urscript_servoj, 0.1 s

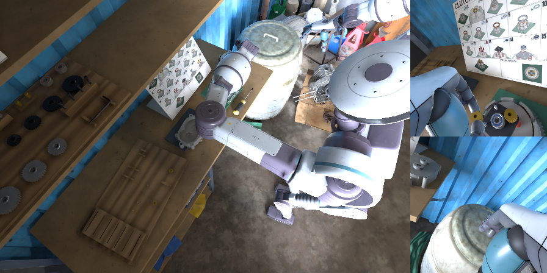R joints 63 140 -78 133 66 -11 48, 299 -654 151, -1 0 -100, 94 -35 0, 119, tips 21 -14 152, 30 130 154, 6 130 155. L joints 115 -2 -97 90 65 -112 138, 657 -204 109, 0 1 -100, -65 -76 -1, 5, tips 24 -39 133, 27 -73 135, 9 -55 79. Torso joints 448. Base. Camera 324 556 1185, 23 -37 -90, -89 -44 -5
servoj([1.0909, 2.4348, -1.3679, 2.3152, 1.1468, -0.1997, 0.8384]) # right
rq_move(0) # right
set_thumb([0.021, -0.014, 0.152]) # right
set_index([0.030, 0.130, 0.154]) # right
set_middle([0.006, 0.130, 0.155]) # right
servoj([2.0070, -0.0339, -1.6921, 1.5713, 1.1300, -1.9603, 2.4078]) # left
rq_move(244) # left
set_thumb([0.024, -0.039, 0.133]) # left
set_index([0.027, -0.073, 0.135]) # left
set_middle([0.009, -0.055, 0.079]) # left
set_torso([0.448])
set_base([0.000, 0.000, 0.0000])

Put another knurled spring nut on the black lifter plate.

servoj([1.0921, 2.4343, -1.3689, 2.3153, 1.1459, -0.1999, 0.8387]) # right
servoj([2.0043, -0.0384, -1.6935, 1.5681, 1.1297, -1.9638, 2.4135]) # left
rq_move(255) # left
set_thumb([0.025, -0.045, 0.131]) # left
set_index([0.028, -0.066, 0.132]) # left
set_middle([0.009, -0.055, 0.080]) # left
set_base([0.000, 0.000, -0.0001])
